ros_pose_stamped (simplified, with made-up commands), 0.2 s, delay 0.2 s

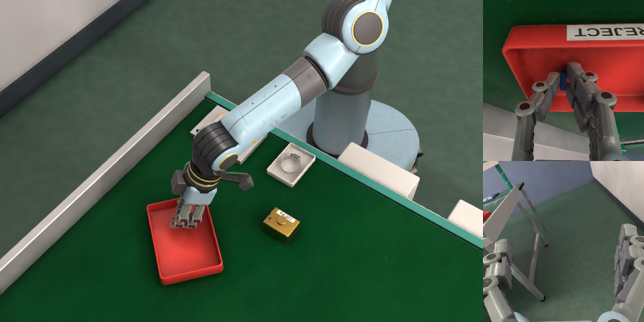R 397 -490 154, 72 68 -10, 62 -71 -33, 104. L 505 553 21, 36 1 -93, -3 100 0, 7. Camera 469 1239 1103, -8 -60 -80, -99 15 -1
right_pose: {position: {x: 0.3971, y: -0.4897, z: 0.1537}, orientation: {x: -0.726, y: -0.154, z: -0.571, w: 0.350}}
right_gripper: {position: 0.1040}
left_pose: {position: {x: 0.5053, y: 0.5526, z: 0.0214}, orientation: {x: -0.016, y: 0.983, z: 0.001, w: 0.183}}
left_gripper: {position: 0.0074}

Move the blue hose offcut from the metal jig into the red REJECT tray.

right_pose: {position: {x: 0.3972, y: -0.4896, z: 0.1536}, orientation: {x: -0.726, y: -0.154, z: -0.571, w: 0.350}}
left_pose: {position: {x: 0.5055, y: 0.5526, z: 0.0211}, orientation: {x: -0.015, y: 0.983, z: 0.001, w: 0.183}}
left_gripper: {position: 0.0202}
